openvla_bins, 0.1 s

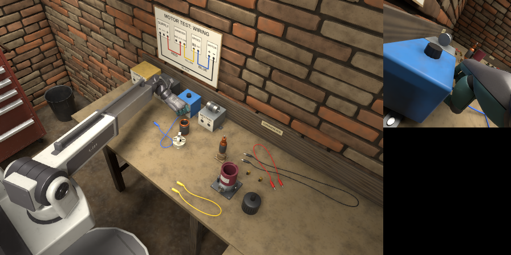R -37 -72 1527, 30 67 68, 72 31 -62, 0, tips 16 38 104, 19 56 104, 7 32 70, -8 29 65, -17 31 57. Base. Camera 1957, 1 -68 -74

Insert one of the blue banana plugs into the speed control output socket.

129 127 129 128 128 128 1 128 128 130 129 126 125 128 128 128 128 128 128 128 128 128 128 128 128
